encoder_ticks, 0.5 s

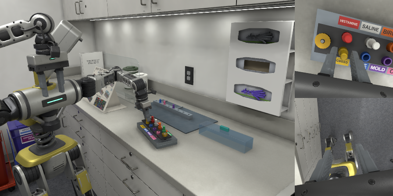R joints 151 27 -114 83 141 -105 51, 370 -134 407, 0 0 -100, 0 -100 0, 47. L joints 85 109 -87 131 78 -86 85, 268 455 79, 10 17 -98, 88 -47 0, 26. Torso joints 445. Base. Camera 1080 -510 610, -61 73 -31, 77 63 -4
3769,2355,752,2992,3658,850,2632,47,3017,3284,1054,3542,2940,1065,3016,26,445,0,0,2048

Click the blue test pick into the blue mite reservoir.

3768,2355,752,2994,3657,851,2633,47,3019,3284,1057,3542,2944,1060,3015,26,445,0,0,2048
